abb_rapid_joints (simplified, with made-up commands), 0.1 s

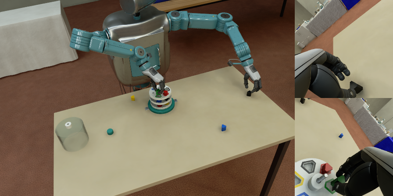R joints 134 26 -123 129 61 -51 91, 447 -49 142, 0 0 -100, 90 43 0, 11, tips 15 34 124, 24 59 125, 6 60 125. L joints 83 70 -82 90 60 -51 41, 585 452 53, 0 0 -100, -98 -19 0, 30, tips 15 -24 124, 24 -69 125, 6 -70 125. Torso joints 234. Base. Camera 1399 -414 941, -74 23 -64, 38 92 -10
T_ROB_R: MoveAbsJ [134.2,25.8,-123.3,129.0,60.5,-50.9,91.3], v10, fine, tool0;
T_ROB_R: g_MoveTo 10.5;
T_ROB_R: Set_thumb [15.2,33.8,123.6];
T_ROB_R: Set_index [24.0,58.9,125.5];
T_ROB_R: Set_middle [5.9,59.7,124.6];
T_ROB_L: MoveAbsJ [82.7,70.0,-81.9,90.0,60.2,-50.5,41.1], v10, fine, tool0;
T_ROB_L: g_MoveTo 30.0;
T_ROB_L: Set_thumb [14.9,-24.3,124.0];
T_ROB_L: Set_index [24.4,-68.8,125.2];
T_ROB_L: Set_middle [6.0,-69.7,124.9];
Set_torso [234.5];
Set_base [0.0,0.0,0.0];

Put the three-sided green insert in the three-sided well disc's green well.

T_ROB_R: MoveAbsJ [133.8,24.8,-124.0,129.3,59.1,-51.8,93.9], v80, fine, tool0;
T_ROB_R: g_MoveTo 0.0;
T_ROB_R: Set_thumb [16.2,39.7,122.5];
T_ROB_R: Set_index [23.0,54.4,124.5];
T_ROB_R: Set_middle [5.9,57.8,124.7];
T_ROB_L: MoveAbsJ [82.7,70.0,-81.9,90.1,60.1,-50.6,41.3], v10, fine, tool0;
T_ROB_L: g_MoveTo 30.2;
T_ROB_L: Set_thumb [15.0,-24.0,124.1];
T_ROB_L: Set_index [24.4,-68.5,125.2];
T_ROB_L: Set_middle [5.9,-69.3,124.8];
Set_base [0.0,0.1,0.0];
